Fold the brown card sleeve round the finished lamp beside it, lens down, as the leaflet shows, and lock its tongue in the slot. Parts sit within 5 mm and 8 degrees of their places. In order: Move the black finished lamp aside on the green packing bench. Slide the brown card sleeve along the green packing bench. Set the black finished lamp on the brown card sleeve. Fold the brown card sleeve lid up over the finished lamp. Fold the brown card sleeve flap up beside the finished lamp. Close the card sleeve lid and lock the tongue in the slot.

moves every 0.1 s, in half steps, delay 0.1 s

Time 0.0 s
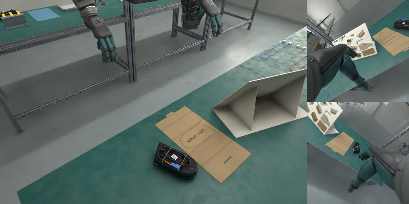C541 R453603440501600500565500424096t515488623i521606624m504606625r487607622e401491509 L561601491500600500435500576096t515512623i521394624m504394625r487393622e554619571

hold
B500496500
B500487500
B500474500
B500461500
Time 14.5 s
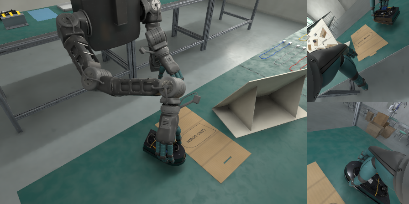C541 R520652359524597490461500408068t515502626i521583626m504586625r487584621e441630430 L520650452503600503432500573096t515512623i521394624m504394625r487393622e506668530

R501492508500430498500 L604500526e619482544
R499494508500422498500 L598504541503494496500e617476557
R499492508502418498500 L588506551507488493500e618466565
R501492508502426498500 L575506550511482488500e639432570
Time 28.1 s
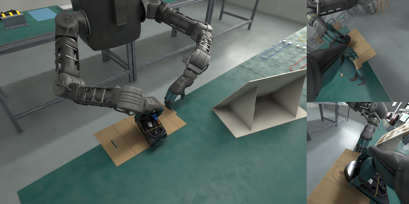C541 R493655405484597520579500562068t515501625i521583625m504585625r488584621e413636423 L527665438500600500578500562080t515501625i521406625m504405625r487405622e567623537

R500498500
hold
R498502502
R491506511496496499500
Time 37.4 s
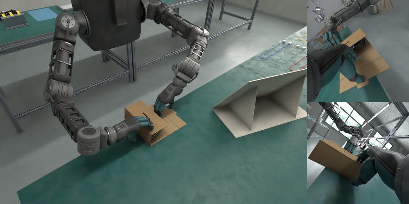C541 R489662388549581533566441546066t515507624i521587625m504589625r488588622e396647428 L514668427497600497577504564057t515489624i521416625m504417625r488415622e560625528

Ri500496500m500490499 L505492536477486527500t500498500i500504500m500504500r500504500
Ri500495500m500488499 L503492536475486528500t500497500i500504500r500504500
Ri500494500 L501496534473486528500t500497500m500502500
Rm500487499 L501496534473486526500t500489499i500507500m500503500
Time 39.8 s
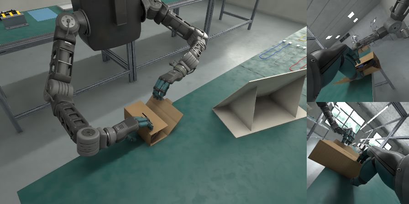C541 R488662388550580533566440546065t515507624i521585625m504587625r488588622e397646428 L507653431463583458554556562029t516477624i521434625m504431625r488435622e565637550

L496478452525516474500t500487496i500507498m500505499r500503500
L490480455525512472500t500491497m500505499r500504500
Ri500498500 L482484458524510470500t500493498i499505499m500505499r500504500e474430415
L477486463524508470500m500503500r500503500
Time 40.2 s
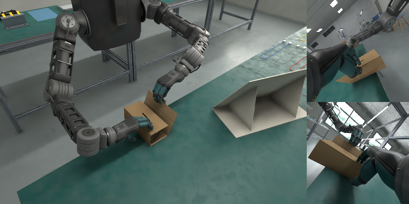C541 R488662388550580533566440546065t515507624i521586625m504587625r488588622e397646428 L507648421474594477570535563008t517462621i521442623m504436624r488437622e562626530

L473486465524506470500t500496499i500503500m500503500r500503500
Rm500483498 L472488470523504473500t500496499i500503500r500503500
L479492481514502482500t500496499i500503500m500503500r500503500
Ri500498500 Lt500495499i500503500
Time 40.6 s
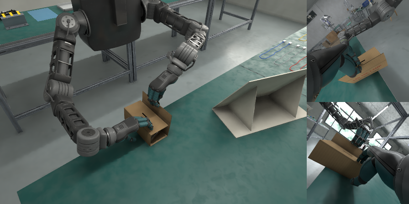C541 R488662388550580533566440546065t515507624i521586625m504587625r488588622e396647428 L503645414493600495577509563002t517460620i521445623m504440623r488441622e553613514

Rm500483499 Li500504499m500503500r500502500
Ri500499501 L500500502500500500500t500494499i500505499r500503500
Lm500503500
Lt500493498i500506499r500503500
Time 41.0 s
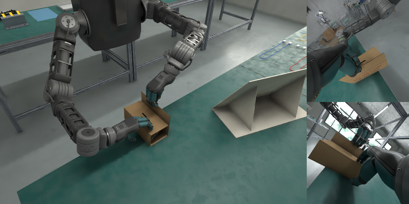C541 R488662388550580533566440546065t515507624i521586625m504587625r488588622e396647428 L502645413496600497577505563000t517459621i521446623m504443624r488444622e552611512

Ri500499500m500483498 Lt500492498i500507498m500503500
Lr500503500
Lt500491497i499507498
Lt500490496i499508497m500503499r500503499
Ri500500499 L503504506t500489496r500503498
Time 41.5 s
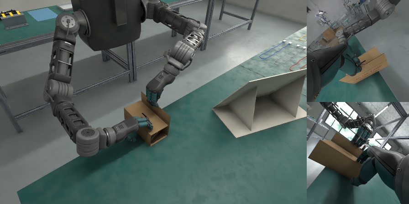C541 R488662388550580533566440546065t515507624i521586626m504587626r488588622e396647428 L502645413496600497578505563000t517459622i521447624m504445624r487447622e552611512

L521508519503500496500
Rm500483497 L539514535509500491500r501502499
L550522544510500487500r501501500
L551530546511500488500e528496530
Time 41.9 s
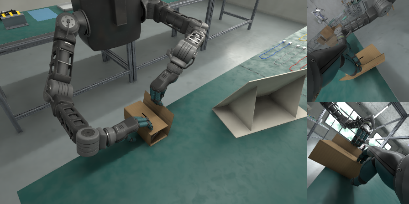C541 R488662388550580533565440546065t515507624i521586625m504587625r488588622e396647428 L508646418500600500578500563000t517459622i521447624m504446624r487448621e554611514

L546540542509500489500
L541548537509500489500
Ri500500501 L537556533509500491500t500487495i499508497m501502500
L530562530
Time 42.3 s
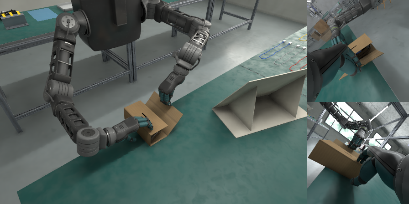C541 R488662388550580533565440546065t515507624i521586625m504587625r488588622e396647428 L518654426508600506577490563000t517460623i521447624m504446624r488447622e559612521

L523564523
L517562518t501486494
L510554513500500502500t501485494m500501500r500502499
L505544509498500502500e504516512
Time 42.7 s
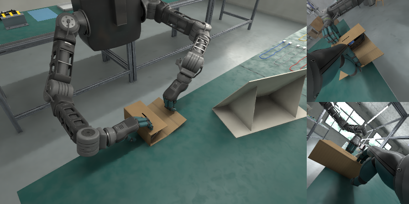C541 R488662388550580533566440546065t515507624i521587626m504587625r488588622e396647428 L523666429509599507577489563000t516460623i520448624m504447624r488448622e561617525

L501532506495500507500
L498520502493500509500t501488496i500506498
Rm499483499 Lt500496499i500502500
Lt500501500i500498500m500499500r500498500
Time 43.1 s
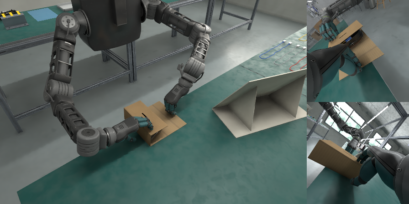C541 R489662388550580533565440546065t515507624i521587626m504587625r488588622e396647428 L523672430504600504577494563000t516461623i520448624m504447624r488449621e562621528

L496502503t500503499i500496500m500496500r500496500
Ri500500499m500484498 Lt500504499i500493500m500494500r500494501
Lt500502499
Li500495501r500497500
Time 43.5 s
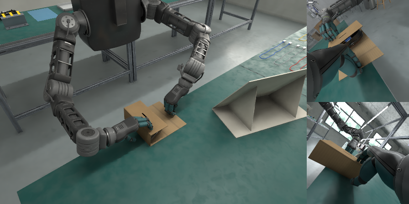C541 R488662388550580533565440546065t515507624i521587625m504587625r488588622e396647428 L523672430504600503578495563007t516466623i520445623m504443624r488445621e562621528

Ri500499500 Li500496501
hold
Li500496501
Lt501498500
hold
L498502500
Ri500500501 L496502501t500505500i500489502m500492501r500490500
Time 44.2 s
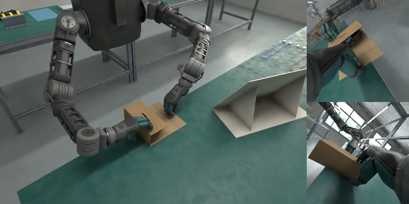C541 R488662388550580533565440546065t515507624i521587625m504587625r488588622e396647428 L523672430504600503578495563010t516467623i520442624m504441624r488443621e562621528

L489502495497500504500t499509501i500485502m500490501
L483500490495500507500t499510501i500483502r500490500
L482502488500500500500t499508500i501487501r500495500
L482500488507500491500t499505500i501491500
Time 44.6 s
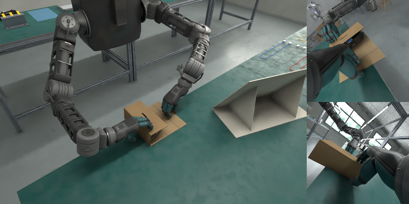C541 R488662388550580533565440546065t515507624i521587626m504587625r488588622e396647428 L521671428502600501578498563033t516478625i520428626m504432625r488432621e562622528

L482502488507500491500t499501500i501495500
L482502488t499497500r500503500
L485502492497500504500t500488499i500502500m500501500
L489506495489500512500t500480497i500508499m500503499
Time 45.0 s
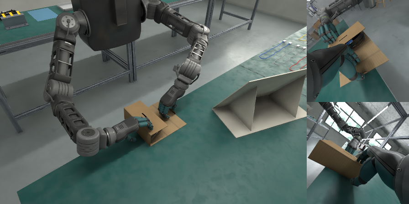C541 R488662388550580533565440546065t515507624i521587626m504587625r488588622e396647428 L518671426506600505578492563040t516483625i521425625m504431625r488432621e559620523

Ri500499499 L496508499484500518500t501478495i500511498m500504498
L498508500485500520500t500489498i500504500m500502500
L498508502488500518500t499506501i500498501m500497501r500496500
L501502504491500511500t499517503i500493501m500493501r500493500
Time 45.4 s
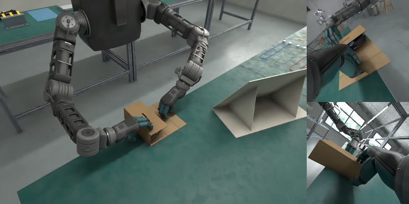C541 R488662388550580533565440546065t515507624i521587625m504587625r488588622e396647428 L517672425494600495578508563015t516464622i521434624m504434624r488434621e560625527

Rm500484499 L507494509493498509500t499519503
L518486516491494511500t499518502
Rm500484499 L527480523488488514500t499514501e525506549
Ri500499501 L528480525484486518500e526510557
